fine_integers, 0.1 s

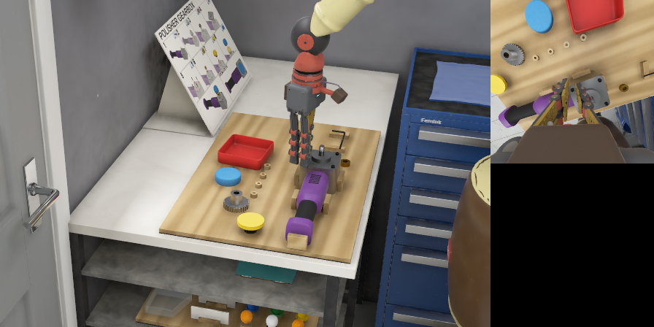R 543 -59 96, 0 0 -100, -37 -93 0, 14. Base. Camera 385 1549 943, 15 -87 -48, -98 -19 2
54341,-5906,9605,-30841,5919,54,1413,0,0,0

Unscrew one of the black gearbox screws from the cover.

54185,-6164,9538,-28671,12818,60,1417,5,4,0
